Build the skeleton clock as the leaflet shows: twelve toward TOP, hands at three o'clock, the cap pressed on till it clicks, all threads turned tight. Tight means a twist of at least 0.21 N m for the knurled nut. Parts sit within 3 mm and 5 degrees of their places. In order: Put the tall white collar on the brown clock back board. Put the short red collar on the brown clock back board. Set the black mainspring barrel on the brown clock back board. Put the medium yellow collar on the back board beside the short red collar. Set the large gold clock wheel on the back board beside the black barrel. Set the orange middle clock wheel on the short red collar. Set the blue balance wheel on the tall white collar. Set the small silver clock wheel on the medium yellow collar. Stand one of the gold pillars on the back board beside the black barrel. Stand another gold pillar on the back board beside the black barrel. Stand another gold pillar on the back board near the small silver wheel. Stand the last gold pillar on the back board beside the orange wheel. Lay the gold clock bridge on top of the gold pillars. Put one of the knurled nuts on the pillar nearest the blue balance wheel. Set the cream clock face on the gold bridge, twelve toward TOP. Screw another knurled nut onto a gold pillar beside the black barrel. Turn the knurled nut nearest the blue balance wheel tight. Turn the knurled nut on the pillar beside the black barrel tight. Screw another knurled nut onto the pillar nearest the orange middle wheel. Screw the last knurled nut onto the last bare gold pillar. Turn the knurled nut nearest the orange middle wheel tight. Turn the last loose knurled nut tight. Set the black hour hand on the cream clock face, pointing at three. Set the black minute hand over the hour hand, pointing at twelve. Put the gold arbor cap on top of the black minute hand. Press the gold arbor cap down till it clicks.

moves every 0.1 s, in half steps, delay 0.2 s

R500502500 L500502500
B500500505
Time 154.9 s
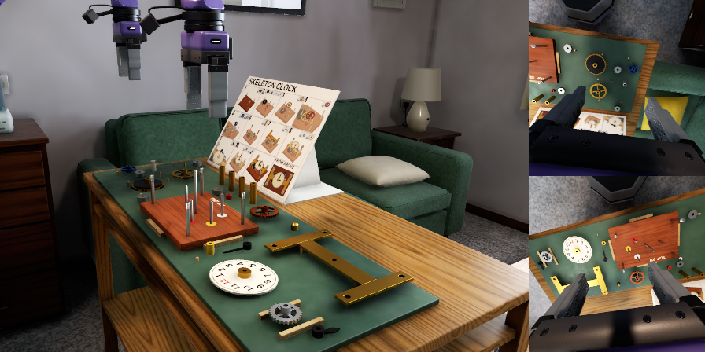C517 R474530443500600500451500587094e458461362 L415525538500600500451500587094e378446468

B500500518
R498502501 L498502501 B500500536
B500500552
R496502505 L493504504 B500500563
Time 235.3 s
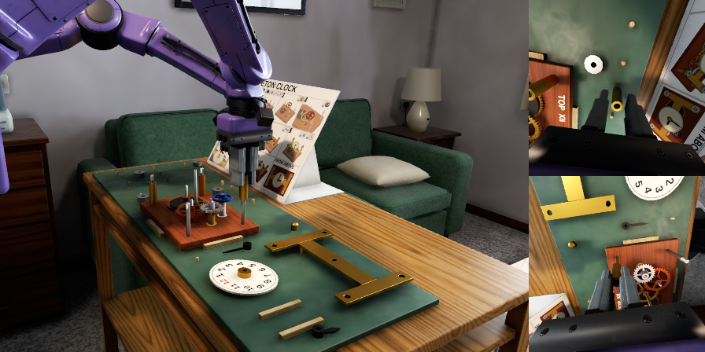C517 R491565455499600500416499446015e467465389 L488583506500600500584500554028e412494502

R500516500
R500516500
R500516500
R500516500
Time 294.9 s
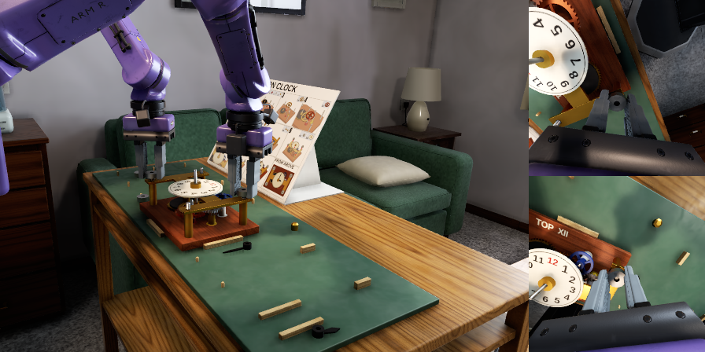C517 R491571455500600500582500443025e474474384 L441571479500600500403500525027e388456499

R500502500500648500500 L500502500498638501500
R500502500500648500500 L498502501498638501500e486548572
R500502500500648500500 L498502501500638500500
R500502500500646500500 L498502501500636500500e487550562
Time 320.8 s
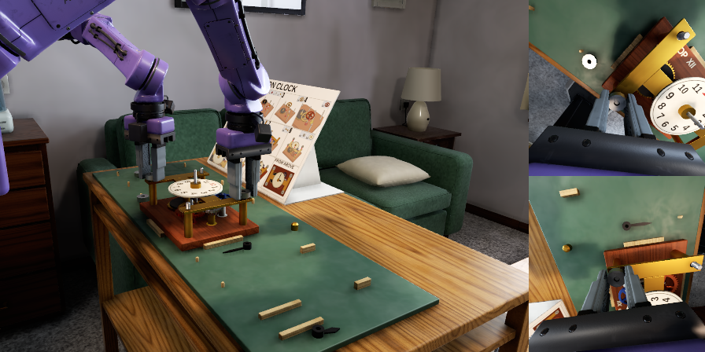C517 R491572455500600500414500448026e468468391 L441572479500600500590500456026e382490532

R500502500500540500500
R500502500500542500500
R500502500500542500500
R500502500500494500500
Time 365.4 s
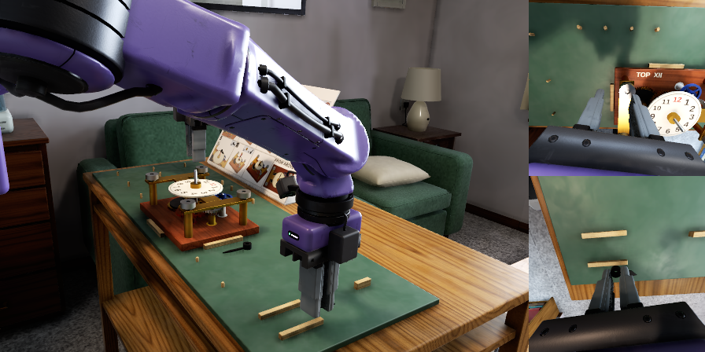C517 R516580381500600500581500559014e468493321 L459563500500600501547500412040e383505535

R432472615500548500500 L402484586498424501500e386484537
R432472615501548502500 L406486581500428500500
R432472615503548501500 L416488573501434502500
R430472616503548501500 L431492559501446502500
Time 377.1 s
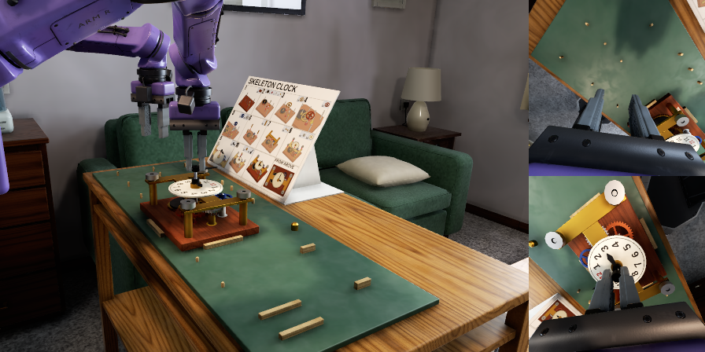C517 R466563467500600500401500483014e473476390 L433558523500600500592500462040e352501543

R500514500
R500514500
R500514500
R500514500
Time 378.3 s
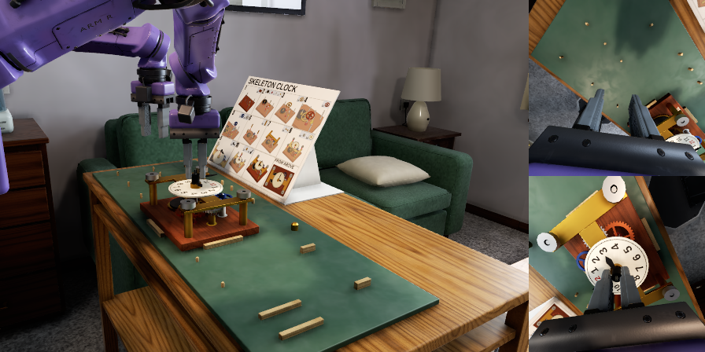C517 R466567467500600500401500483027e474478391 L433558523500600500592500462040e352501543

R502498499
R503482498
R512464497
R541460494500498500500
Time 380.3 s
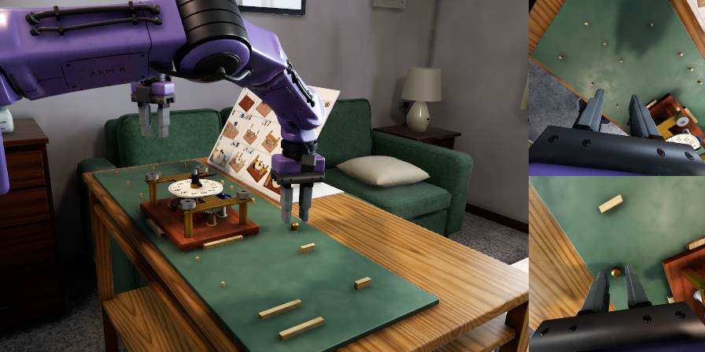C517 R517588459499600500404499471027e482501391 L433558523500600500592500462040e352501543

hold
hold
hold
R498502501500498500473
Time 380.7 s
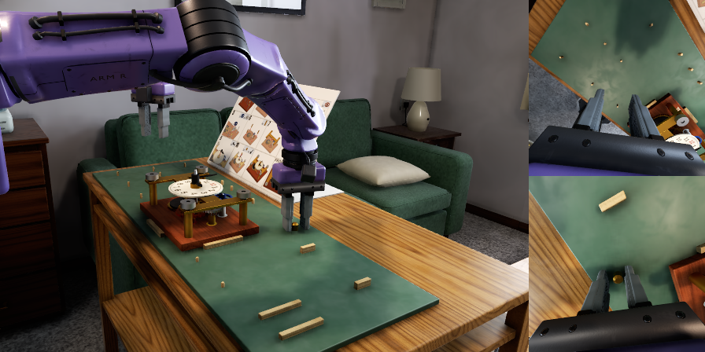C517 R518590459500600500404500471027e482502391 L433558523500600500592500462040e352501543

hold
R500502500
hold
R496492500
R487472501
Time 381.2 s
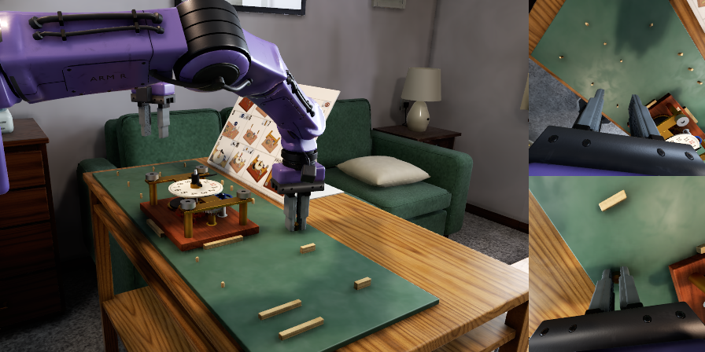C517 R517590459500600500405500470014e482502391 L433558523500600500592500462040e352501543

R470448504
R448428506
R428414509
R413406511e483414480
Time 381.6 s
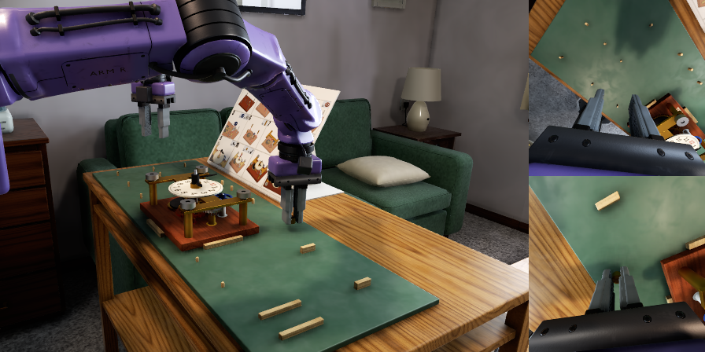C517 R514583460500600500405500470014e481497389 L433559523500600500592500462040e352501543

R399410515e477416486
R386422516e475424490
R374436516e475438494
R368448518
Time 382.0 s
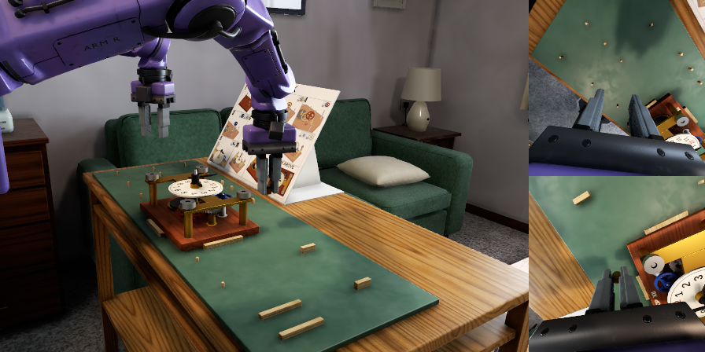C517 R498569462500600500405501470014e479484386 L433559523500600500592500462040e352501543

R368458518
R375468518
R394480515
R420494511
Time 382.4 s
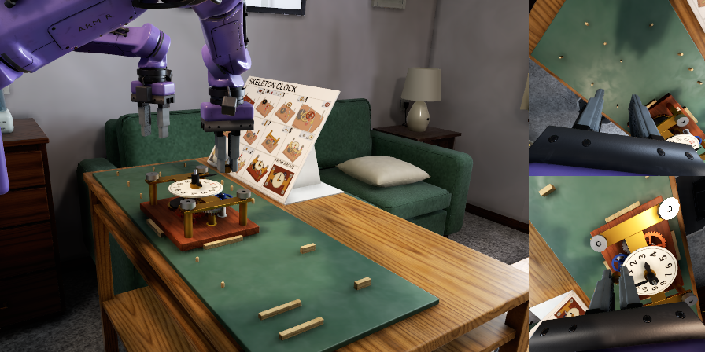C517 R477561465500600500405500470014e475476387 L433558523500600500592500462040e352501543

R449504505
R473506502
hold
hold
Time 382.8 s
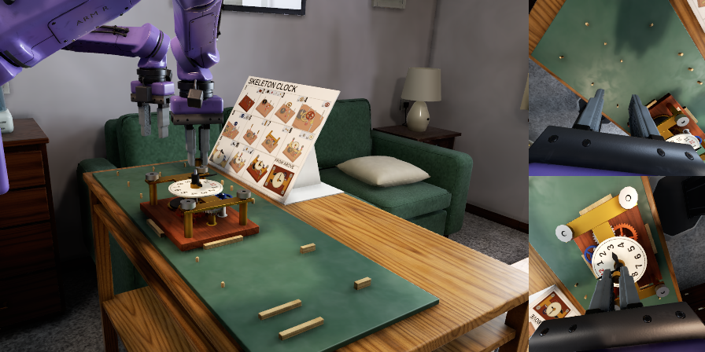C517 R467560466500600500405500470014e473474389 L433558523500600500592500461040e352501543

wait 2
R500504500
R500508500
R500510500
R500512500
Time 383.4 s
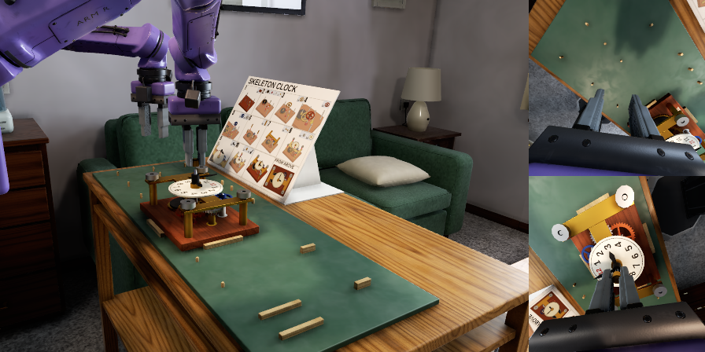C517 R466560466500600500405500470014e473474389 L433558523500600500592500462040e352501543

R500510500
R500510500
R500510500
R500512500
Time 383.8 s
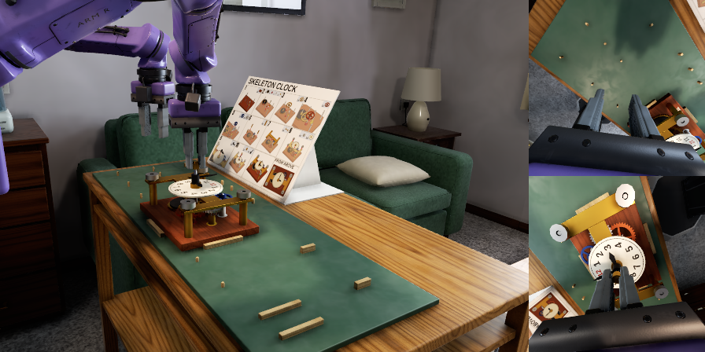C517 R466561466500600500405500470014e473475389 L433558523500600500592500462040e352501543

R500510500
R500510500
R500508500
R499508498
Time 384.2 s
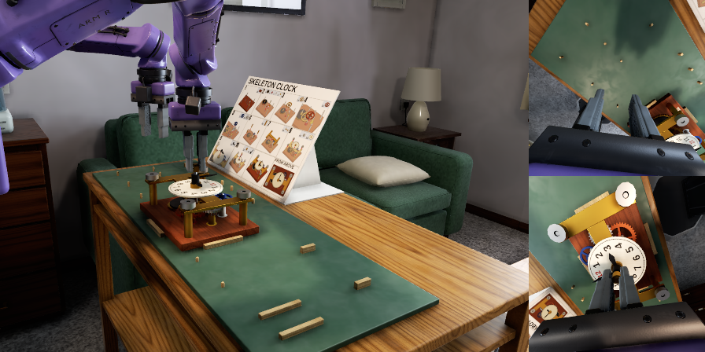C517 R466563466500600500405500470014e473476390 L433558523500600500592500462040e352501543

R500508500
hold
R500504500
hold
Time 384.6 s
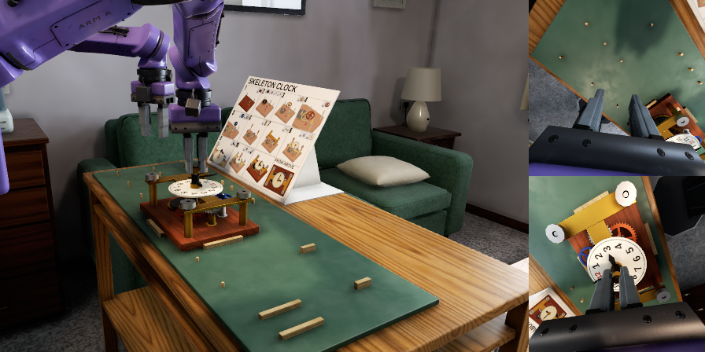C517 R466564466500600500405500470014e474476390 L433558523500600500592500462040e352501543

hold
R500502500500502500510
hold
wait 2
R500498500
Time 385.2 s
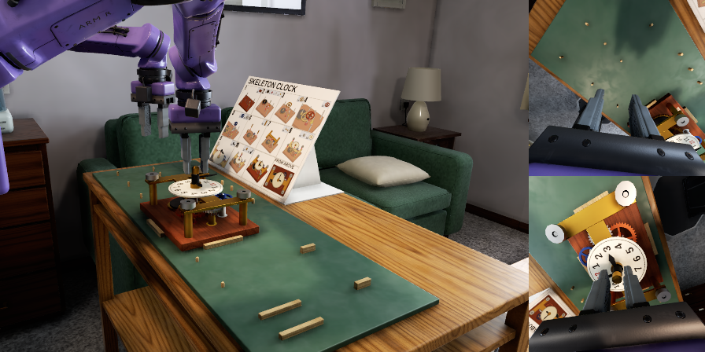C517 R466564466500600500404500471024e474476390 L433558523500600500592500462040e352501543

R499492498
R500484500
R498480501
R499484503
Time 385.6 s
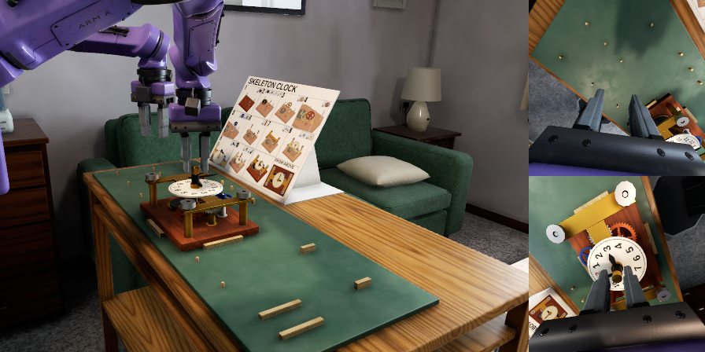C517 R466563466500600500404500471024e474476390 L433558523500600500592500462040e352501543

R499490503
hold
hold
hold
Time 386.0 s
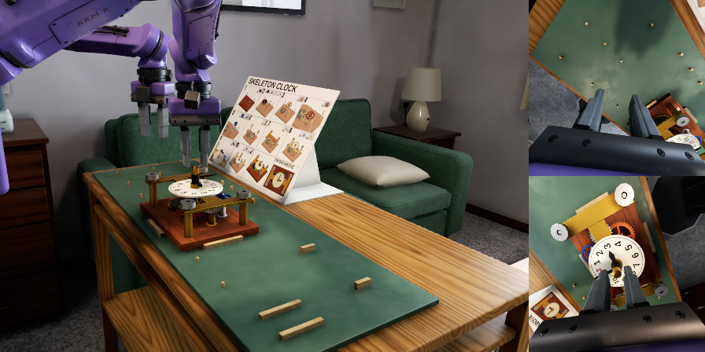C517 R466560467500600500404500471024e473475389 L433558523500600500592500462040e352501543

R499502498500500500476
hold
hold
hold
R500504500
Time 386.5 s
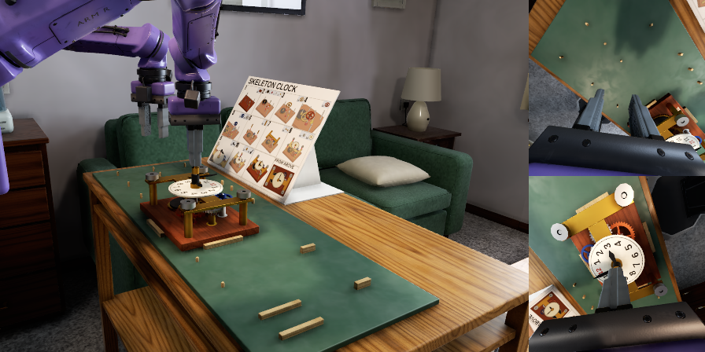C517 R466560467500600500404500471000e473475389 L433558523500600500592500462040e352501543

R500506500
R500508500
R500512500
R500516500
R500518500
R500524500
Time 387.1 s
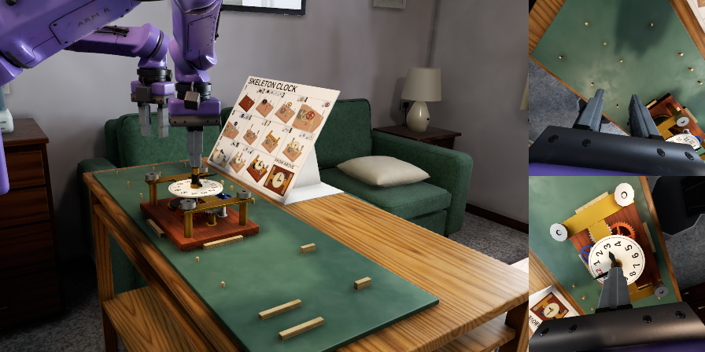C517 R466561467500600500404500471000e473475389 L433558523500600500592500462040e352501543

R500528500
R500530500
hold
hold
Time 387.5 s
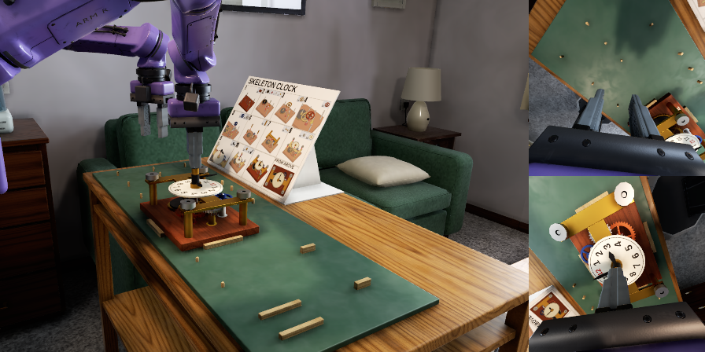C517 R466561467500600501404501471000e473475390 L433558523500600500592500461040e352501543

R500522500
R500512500
R500504500
R500498500
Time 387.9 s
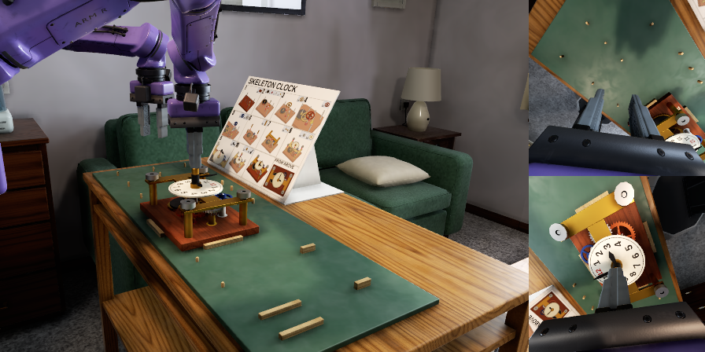C517 R466561467500600500404501471000e473475390 L433558523500600500592500461040e352501543

R500496500
hold
hold
hold
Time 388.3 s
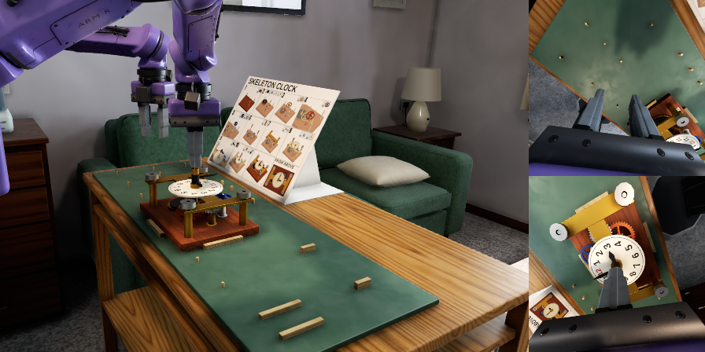C517 R466560467500600500404500471000e473475389 L433558523500600500592500462040e352501543

hold
hold
R500502500500500500524
hold
hold
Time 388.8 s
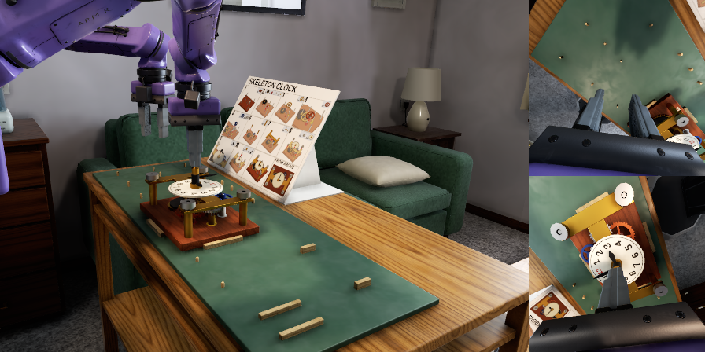C517 R466560467500600500404500471000e473475389 L433558523500600500592500462040e352501543

hold
R500508500
R500514500
R500520500
R500522500
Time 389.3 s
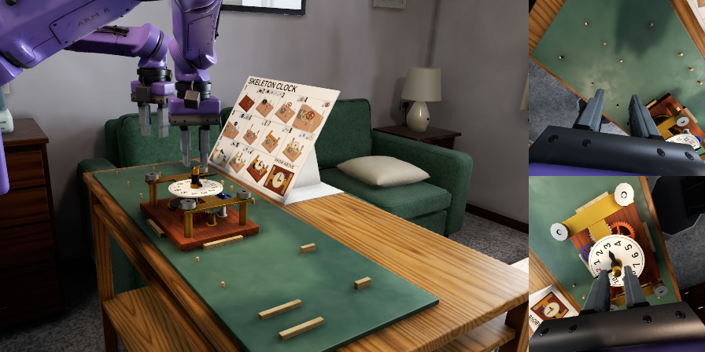C517 R466560467500600500404500471024e473475389 L433558523500600500592500462040e352501543

R500520500
hold
hold
hold
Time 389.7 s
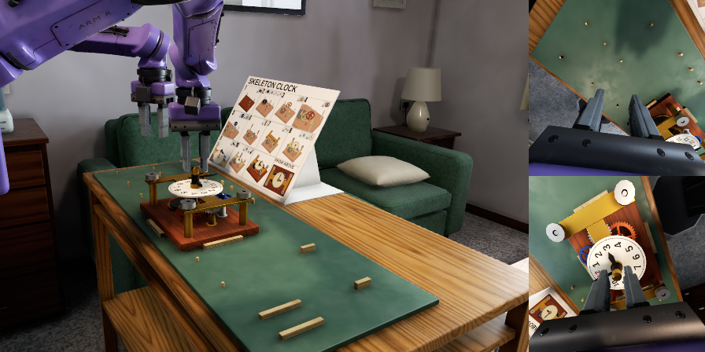C517 R466563467500600500404500471024e474476390 L433558523500600500592500462040e352501543

hold
R500502500500500500476
hold
hold
hold
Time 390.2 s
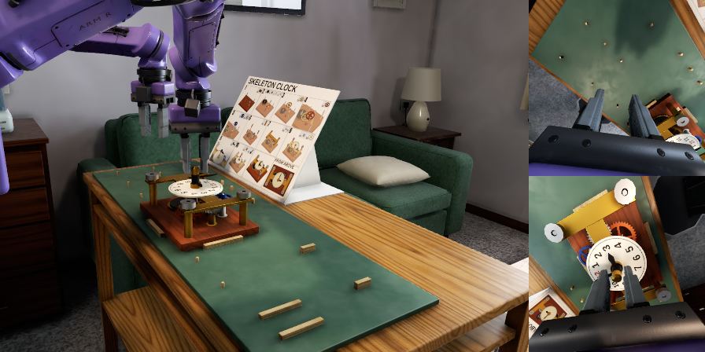C517 R466564467500600500404500471014e474476390 L433558523500600500592500462040e352501543

R500500500
R500498500
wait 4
R499502498
hold
hold
hold
R500502500500500500526
hold
hold
hold
